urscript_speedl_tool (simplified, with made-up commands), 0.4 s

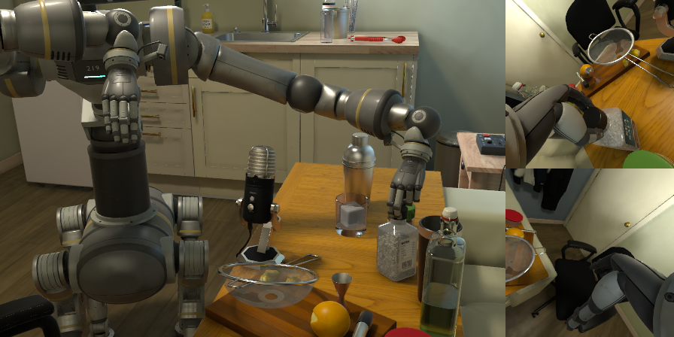R -229 271 964, 0 100 0, 14 0 -99, 81, tips 13 -10 103, 18 89 104, 3 90 105, -11 90 102, -24 88 86. L 307 498 1076, 0 100 -1, 52 1 85, 31, tips 13 -17 104, 20 -60 105, 6 -60 104, -9 -36 47, -18 -35 43. Camera 1253, -1 34 94, 100 3 0

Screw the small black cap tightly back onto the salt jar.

right: speedl(in_tool([0.033, 0.008, 0.020, 0.05, 0.23, -0.09]), a=5)
right: rq_move(0)
right: set_thumb([0.000, 0.000, 0.000])
right: set_index([0.000, 0.000, 0.000])
right: set_middle([0.000, 0.000, 0.000])
right: set_ring([0.000, 0.000, 0.000])
right: set_little([0.000, 0.000, 0.000])
left: speedl(in_tool([0.008, -0.009, -0.111, -0.01, 0.00, -0.36]), a=5)
left: rq_move(205)
left: set_thumb([0.000, 0.000, 0.000])
left: set_index([0.000, 0.000, 0.000])
left: set_middle([0.000, 0.000, 0.000])
left: set_ring([0.000, 0.000, 0.000])
left: set_little([0.000, 0.000, 0.000])
